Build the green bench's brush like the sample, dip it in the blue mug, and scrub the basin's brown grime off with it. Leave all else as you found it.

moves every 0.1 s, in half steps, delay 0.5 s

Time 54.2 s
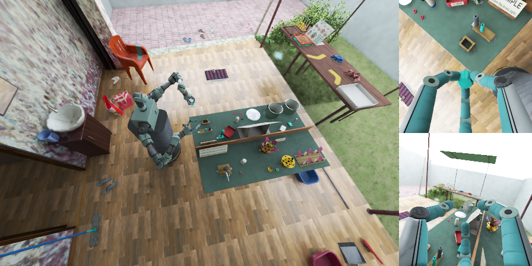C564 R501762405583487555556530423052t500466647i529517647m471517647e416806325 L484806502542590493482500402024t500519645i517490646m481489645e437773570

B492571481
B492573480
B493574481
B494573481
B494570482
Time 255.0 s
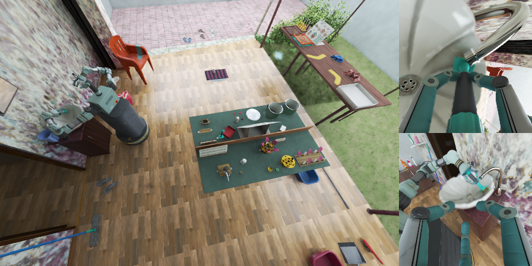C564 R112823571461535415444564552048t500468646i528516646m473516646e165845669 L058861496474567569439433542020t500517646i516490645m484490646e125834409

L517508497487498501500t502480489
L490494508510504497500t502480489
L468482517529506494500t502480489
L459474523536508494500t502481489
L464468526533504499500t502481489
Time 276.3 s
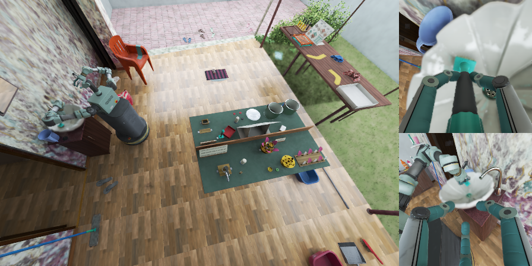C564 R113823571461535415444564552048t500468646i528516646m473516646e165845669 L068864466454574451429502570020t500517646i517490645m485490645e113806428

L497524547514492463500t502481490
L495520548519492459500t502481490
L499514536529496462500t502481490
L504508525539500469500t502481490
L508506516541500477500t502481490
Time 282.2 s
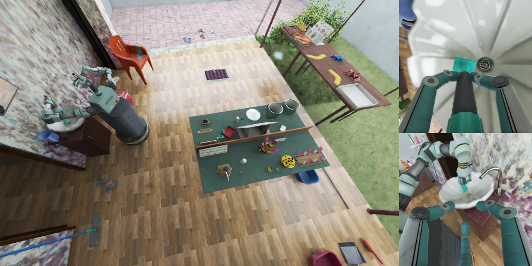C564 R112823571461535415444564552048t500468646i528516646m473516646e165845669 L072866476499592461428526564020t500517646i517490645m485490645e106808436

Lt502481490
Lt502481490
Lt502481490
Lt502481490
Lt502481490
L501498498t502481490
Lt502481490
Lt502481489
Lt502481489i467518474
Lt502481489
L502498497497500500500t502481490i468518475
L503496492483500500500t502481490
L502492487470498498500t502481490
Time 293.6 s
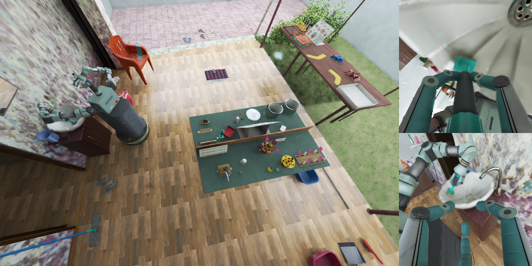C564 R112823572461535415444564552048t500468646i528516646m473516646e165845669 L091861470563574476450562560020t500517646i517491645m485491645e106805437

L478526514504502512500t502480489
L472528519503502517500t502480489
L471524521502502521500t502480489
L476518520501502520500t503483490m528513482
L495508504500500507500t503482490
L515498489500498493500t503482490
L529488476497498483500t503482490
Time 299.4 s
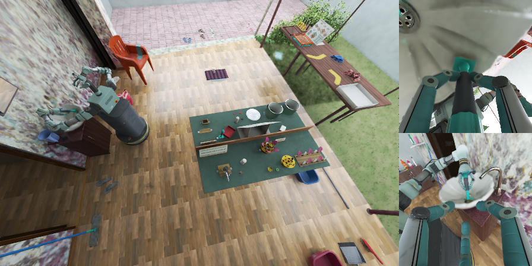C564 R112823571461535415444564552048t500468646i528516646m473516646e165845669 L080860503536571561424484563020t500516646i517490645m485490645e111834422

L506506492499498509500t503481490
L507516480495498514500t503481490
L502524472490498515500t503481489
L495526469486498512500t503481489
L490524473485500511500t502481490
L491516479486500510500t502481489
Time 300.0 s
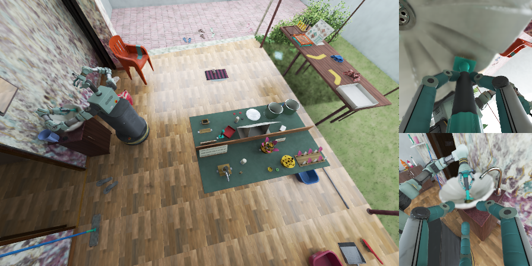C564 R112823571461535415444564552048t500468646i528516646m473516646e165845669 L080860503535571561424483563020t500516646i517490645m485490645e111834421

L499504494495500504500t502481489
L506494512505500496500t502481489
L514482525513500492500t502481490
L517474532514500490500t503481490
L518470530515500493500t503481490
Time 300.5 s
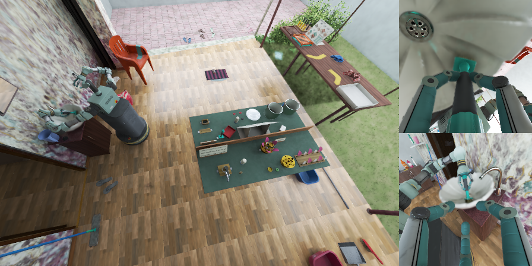C564 R112823571461535415444564552048t500468646i528516646m473516646e165845669 L079865497527578556425481563020t500516646i517490645m485490645e114834418

L515474523511500495500t503481490
L509490509504500498500t503481490
L499508494496500502500t503481490
L493522483489500505500t503481489
L488526475485500507500t502481489
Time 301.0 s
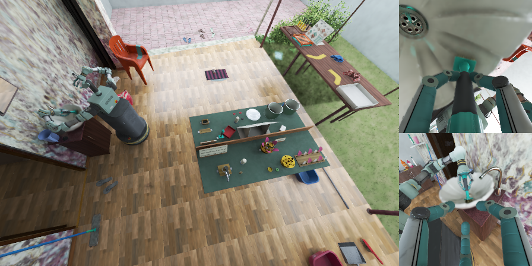C564 R112823571461535415444564552048t500468646i528516646m473516646e165845669 L080863500529575560424480562020t500516646i517490645m485490645e114834418

L488524472484500508500t502481489
L492516477486500510500t502481489
L500504493495500504500t502481489
L508492513504500498500t502481490
L513482526513500492500t502481490
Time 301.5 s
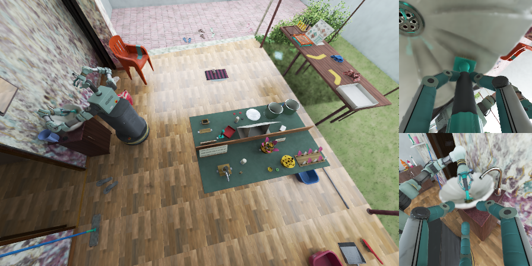C564 R112823571461535415444564552048t500468646i528516646m473516646e165845669 L080863499529575560424480562020t500516646i517490645m485490645e114835418

L517474532514500490500t503481490
L516472529515500493500t503481490
L515474523511502495500t503481489
L508490510504502498500t503481489
L501508496496500502500t503481490
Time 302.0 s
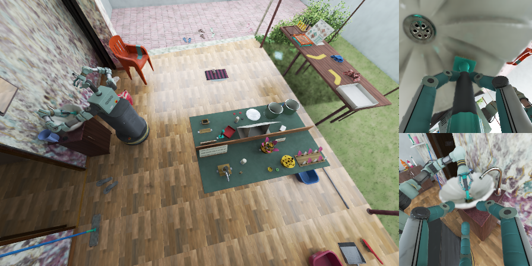C564 R112823571461535415444564552048t500468646i528516646m473516646e165845669 L079865497527578556425480563020t500516645i517490645m485490645e115834418

L493520483489500505500t502481490
L490526473485500507500t502481489
L487526469481500509500t502481489
L487522469480500511500t502481489
L489520470480498511500t502481489
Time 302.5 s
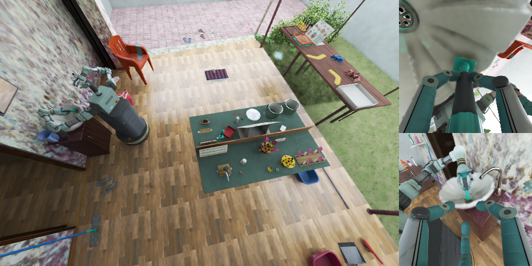C564 R112823571461535415444564552048t500468646i528516646m473516646e165845669 L081861501531572562424479562020t500516646i517490645m485490645e114835419

L490514473480498511500t502481490
L490502473479500512500t502481490
L486488475477498518500t502481490
L479480481479494537500t502481489
L473482486482490553500t502481489
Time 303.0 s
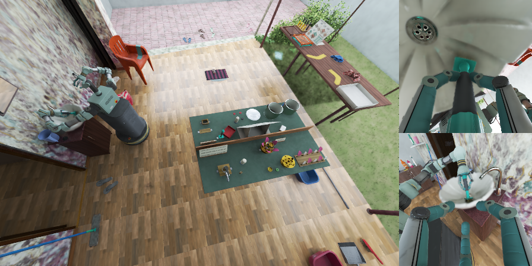C564 R112823571461535415444564552048t500468646i528516646m473516646e165845669 L078866495526581553425482564020t500516645i517490645m485490645e114834418

L474490489483488562500t502481489
L475496487482488561500t502481490
L475502487474488555500t502481490
L475506487467490547500t502481490
L479512495476492534500t502481489
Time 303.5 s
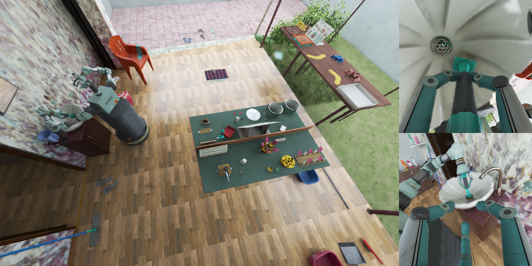C564 R112823571461535415444564552048t500468646i528516646m473516646e165845669 L074866489510591540427480565020t500516646i517490645m485490645e115831418

L486514502491496520500t502481489
L493510503t502481489
L499502502502500504500t502481489
L500500500t502481490
Lt502481490
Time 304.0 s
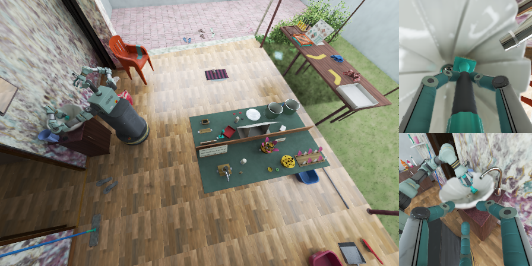C564 R112823571461535415444564552048t500468646i528516646m473516646e165845669 L066867486468592522434462565020t500516646i517490645m485490645e119831414

Lt502482490m528511483
L500498500502500504500t502482490
L499496502508498523500t502482490
L497494505513498541500t502482490
L491492516508496547500t502482490
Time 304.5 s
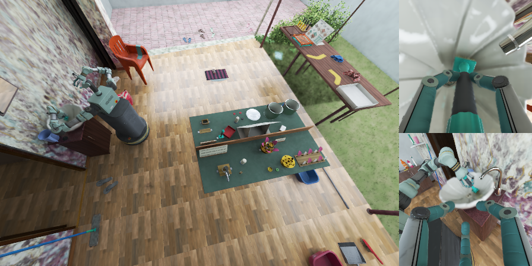C564 R113823571461535415444564552048t500468646i528516646m473516646e164845669 L065869486461590520436458565020t500516645i516489645m484490645e119831414

L488488528501496544500t502481490
L486484534496494541500t502482490e476496520
L488486531495496531500t502482490e476498517
L496494509500498510500t502482490m528511482e493496507
L506504487503502485500t502482490
L515512469506506470500t502482490
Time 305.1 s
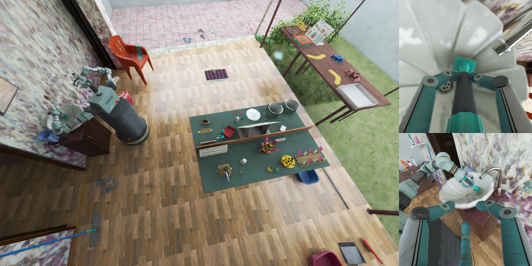C564 R113823571461535415444564552048t500468646i528516646m473516646e165845669 L063867488443578523446442561020t500516645i516489645m484490645e123834411

L519514467507506463500t502481490
L515510476499504460500t502481490
L509506487494502467500t502481490
L503500500497502490500t502481489
L499496504504500515500t502481489
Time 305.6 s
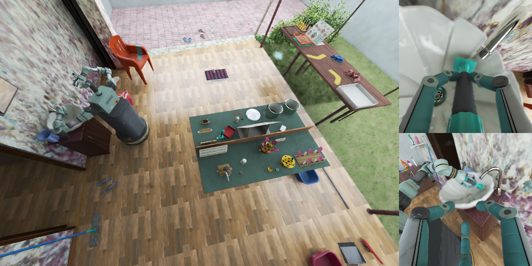C564 R112823572461535415444564552048t500468646i528516646m473516646e164845669 L061866490434573521451438561020t500516645i517490645m485490645e123833411

L493492517504498532500t502481489
L486486527500496539500t502482490
L486484534495494538500t502482490
L486486530495494531500t502482490
L498494510500498510500t502482490
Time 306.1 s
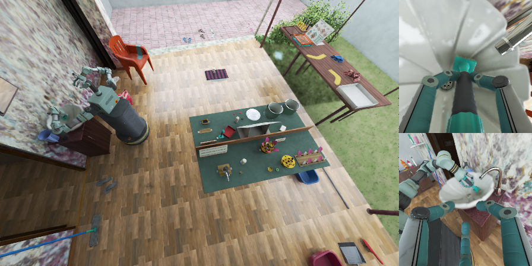C564 R112823572461535415444564552048t500468646i528516646m473516646e165845669 L064868486452585522441450563020t500516646i517490645m485490645e122832411

L508504489504504488500t502482490
L514510470506506470500t502482490
L517512465506506460500t502481490
L516510474498504457500t502481490
L513504485490502461500t502481490
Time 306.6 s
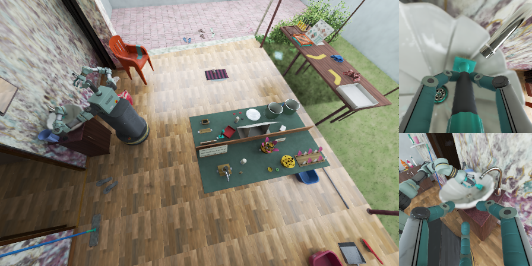C564 R113823571461535415444564552048t500468646i528516646m473516646e164845669 L061866491432570520453437562020t500516645i517489645m485489645e121833413

L516492494487502469500t502481489
L516484494491500479500t502481489
L513484495t502481490
L510488497t502481490
Lt502481490
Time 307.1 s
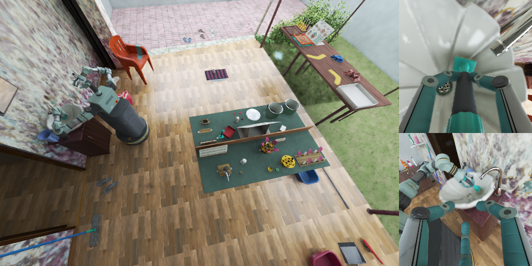C564 R113823571461535415444564552048t500468646i528516646m473516646e164845669 L063868487447582523443446562020t500516646i517490645m485490645e124833410

Lt502481490
Lt502481490
Lt502481490
Lt502481490
Lt502481490
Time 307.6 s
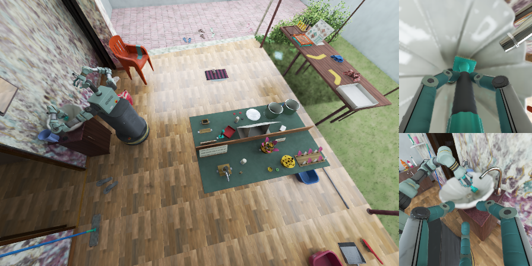C564 R112823571461535415444564552048t500468646i528516646m473516646e164845669 L066867485461590518436459565020t500516646i517490645m485490645e120830413

Lt502481490
L502496501t502481490
Lt502481490
Lt502481490
Lt502481489
Lt502481489
L510480497498500499500t502481490
L519458491t502481490
L522428476495500489500t502481490
L522408459490500476500t502481490
L514396442483502461500t502481490
L512394430479502453500t503481490
L505400420481502455500t503481489
L501408412485500462500t503481489
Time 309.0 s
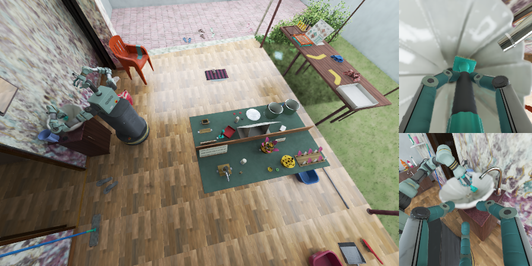C564 R112823571461535415444564552048t500468646i528516646m473516646e164845669 L068863484461590518436460565020t500516646i517490645m485490645e121828413

L495420403490500473500t503481489e521418515
L491434398492500484500t503481490e531424507
L490450407494500491500t503481490
L490464427t503481490
L495478455t503481490
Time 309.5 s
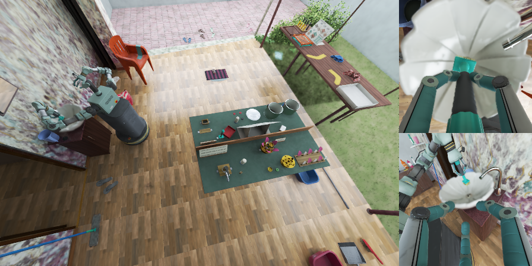C564 R112823571461535415444564552048t500468646i528516646m473516646e165845669 L071844472486599507429485569020t500516646i517490645m485490645e119816418

L498488479t503481489
L502494494t503481489
Lt503481490
Lt503481490
Lt503481490
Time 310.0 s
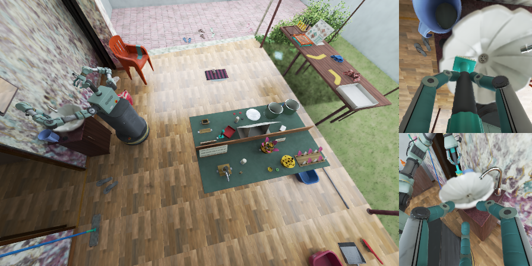C564 R113823571461535415444564552048t500468646i528516646m473516646e165845669 L069831451500600503428499569020t500516646i517490645m485490645e125802419

R503494500 L503494502t503481490
R502486501e497492498 L503486502t503481489e497488505
R503474502e498480499 L503472502t503481489e497476505
R503462502e498466499 L502458501t503481489e495462504
R504450501e498454499 L504448501t503481490e495452504
R504440501e497448498 L504438501t503481490e495442507
R503436500e497444498 L504436501t503481490e497440508
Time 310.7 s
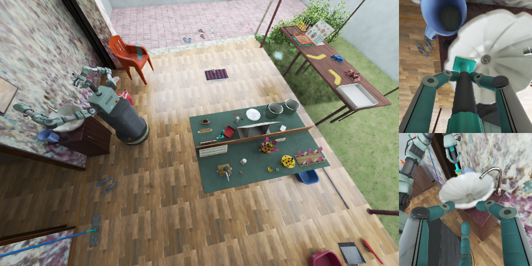C564 R112823571461535415444564552048t500468646i528516646m473516646e165844669 L068830448500600502428499569020t500516646i517490645m485490645e125801419

R502442501e497448498 L502440501t503481490e495442507
R502446501e498450499 L502446501t503481489e495448504
R503446502e498450499 L502444501t503481489e495446504
R504444501e498448499 L503442502t503481490e495446504
R504444501e500448500 L504442501t503481490e497446505
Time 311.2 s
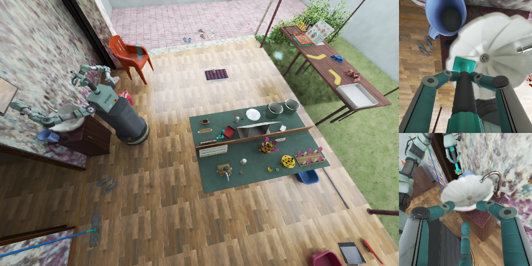C564 R112814571461535415444564552048t500468646i528516646m473516646e164836669 L068821448500600502428499569020t500516646i517490645m485490645e126792419

R504450501e498452499 L504446501t503481490e497450505
R503452502e498456499 L504450501t503481490e497454505
R502454501e498460499 L503452502t503481489e495454504
R502452501e498456499 L502450501t503481489e495452504
R503450500e498454499 L502448501t503481489e495450504
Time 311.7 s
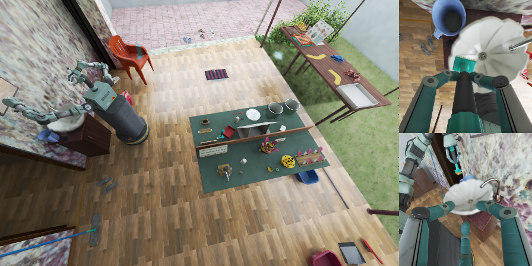C564 R112802571461535415444564552048t500468646i528516646m473516646e164824668 L068809448500600502428499569020t500516646i517490645m485490645e126780420

R504450501e500454500 L504448501t503481490e495450504
R504450501e500454500 L504450501t503481490e495452504
R503450502e498454499 L504448501t503481490m528512482e495452504
R503452502e498456499 L503450502t503481490e495452504
R503450502e498454499 L503448502t503481489e495450504
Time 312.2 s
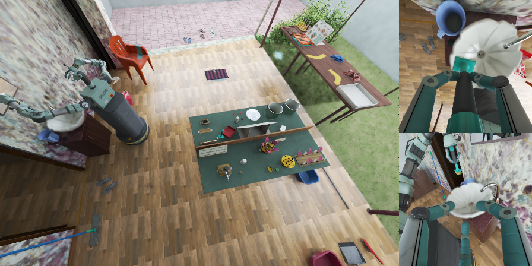C564 R112790571461535415444564552048t500468646i528516646m473516646e164811668 L068797448500600502428499569020t500516646i517490645m485490645e126767420

R503450502e500454500 L503450502t503481489e495450504
R504456501e502456501 L504454501t503481489e494454501
R504466501e502466501 L504464501t503481490e494464498
R504480501e503482502 L504476501t503481490
Lt503481490
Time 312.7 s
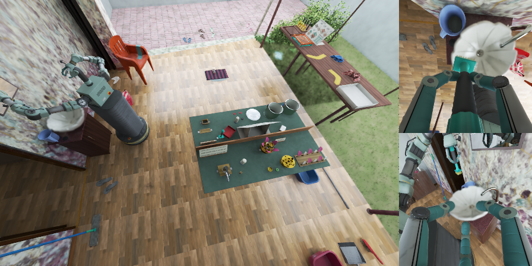C564 R112780571461535415444564552048t500468646i528516646m473516646e164803668 L068787448500600502428499569020t500516646i517490645m485490645e126759420

R502498501 Lt503481490
Lt503481489
Lt503481489
L503494502t503481490
Lt503481490
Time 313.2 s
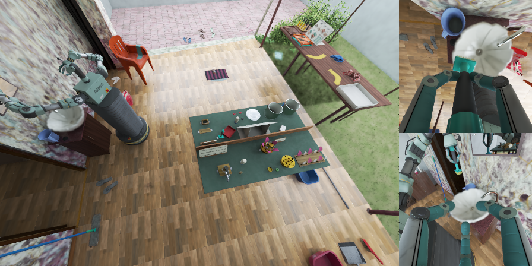C564 R112772571461535415444564552048t500468646i528516646m473516646e165794669 L068779448500600502428499569020t500516646i517490645m485490645e126750419

L508510499t503481490
L520534492t503481490
L533568484t503481490
L543596477t503481490
L552614471500498500500t503481489
L557622467500494500500t503481489
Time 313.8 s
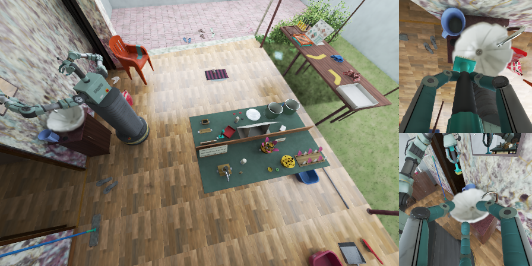C564 R112772571461535415444564552048t500468646i528516646m473516646e164794669 L068779448500600502428499569020t500516646i517490645m485490645e126750419

L566616466500480500500t503481490
L574604461500466500500t503481490
L579582460500452500500t503481490
L576562461500446500500t503481490
L571546465500442500500t503481490
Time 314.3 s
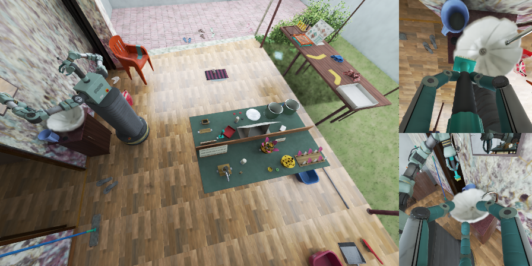C564 R112772571461535415444564552048t500468646i528516646m473516646e164794669 L075795444500600502428499569020t500516646i517490645m485490645e130763410

L566536466500442500500t503481490
L565534467501442498500t503481490e566548483
L565536467501444498500t503481490e572538485
L558554470500450500500t503481490e574532489
L546578476500460500500t503481490e569532492
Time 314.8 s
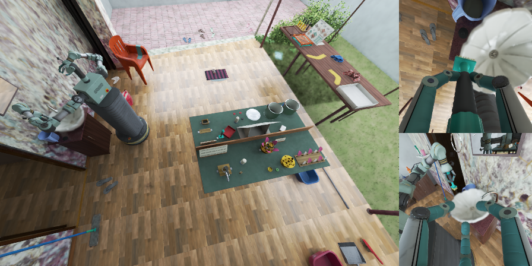C564 R112772571461535415444564552048t500468646i528516646m473516646e164794669 L091819435499600502410499544020t500516646i517490645m485490645e148789398

L530598485500474500500t503481490e556532498
L516608494t503481490e542534500
L506610499t503481490e527538504
L502610501t503481490e517526504
L502610501t503481490m528511482e510512502
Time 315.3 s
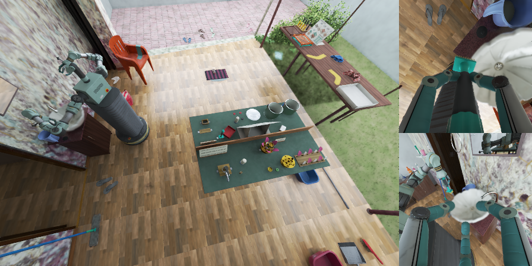C564 R112772571461535415444564552048t500468646i528516646m473516646e165794669 L104828428499600502400499506020t500516646i517490645m485490645e161797395

L503610502t503481490e507490497
L503602502t503481490e495478497
L502588501t503481489e486470495
L502566501t503481490e482478497
L502544501t503481490e484484498
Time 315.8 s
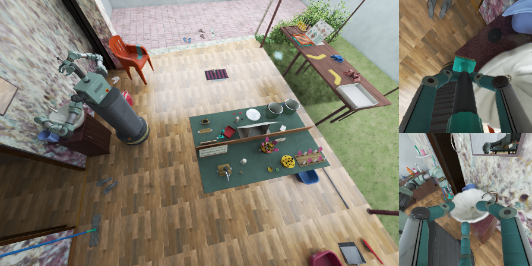C564 R112772571461535415444564552048t500468646i528516646m473516646e164794669 L107855426499600502400499495020t500516646i517490645m485490645e171805395

L502528501t503481490e486488500
L503520500t503481490e486486500
L503514500t503481490
Lt503481490
Lt503481490i467517476
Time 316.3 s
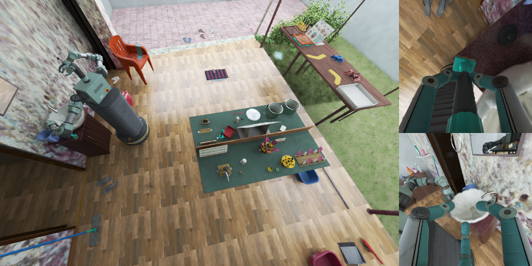C564 R112772571461535415444564552048t500468646i528516646m473516646e165794669 L107875426499600502400499495020t500516646i517490645m485490645e170801394

L502500501t503481490
Lt503481490
Lt502482490i469517477m526512483
L503498500t501491496i483509491m514505493
L504496498500500500500t500501500i500500501m500500501
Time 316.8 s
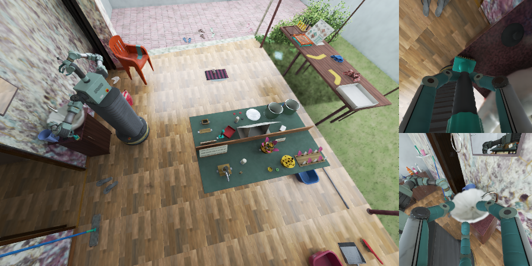C564 R113772571461535415444564552048t500468646i528516646m473516646e164794669 L107880426499600502400499495020t500516646i517490645m485490645e168799394

Lt500502500i501499500m499499500e496490499
Lt500503500i502499500m498499500
L503496500t500503499i502499499m498498499e491482499
Lt500510500i508496500m492495500e494486498
L503478500t500512500i510494500m489494500
L502450501t500510501i507496501m492496501
L502414501
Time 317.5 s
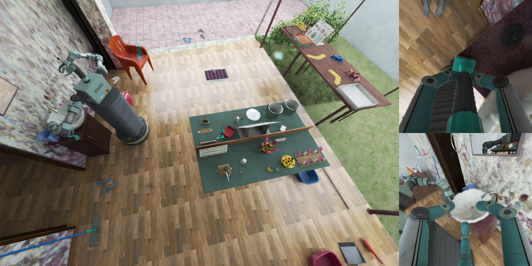C564 R112772571461535415444564552048t500468646i528516646m473516646e164794669 L107880425499600501400499495025t500519646i519488646m483489646e168798394

L503390502
L503378502t500501500m499500500
L503374502
L495382518496512502500
L481396541492528504500
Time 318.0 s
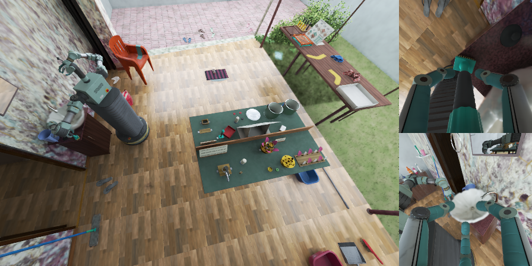C564 R112772571461535415444564552048t500468646i528516646m473516646e164794669 L107877425499600501400499495046t500531646i527483646m473484646e168796394

L469416564487544508500
L462434578486552510500
L460444584485556511500
L460448584485558511500
L461448583485560514500
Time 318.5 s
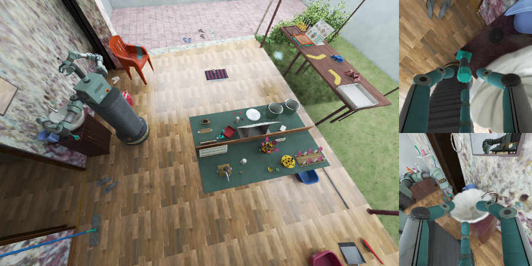C564 R112772571461535415444564552048t500468646i528516646m473516646e164794669 L107849427497600501400497498049t500533646i528483647m472483646e169791393

L461450583485560514500
L461450583486558512500
Re497502498 L460450584485558511500e403472544
L458448583485558511500e407466549
L458448583484558513500e414458552
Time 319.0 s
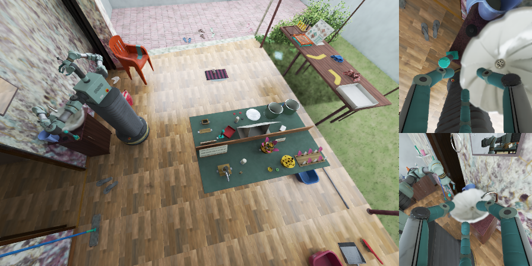C564 R112772571461535415444564552048t500468646i528516646m473516646e164794669 L097835443488599492408492539049t500533646i528483647m472483646e150786397

L460450582484558513500
L462450581485558514500
L462448581486558512500
L462450578486556512500
L467458567488548511500
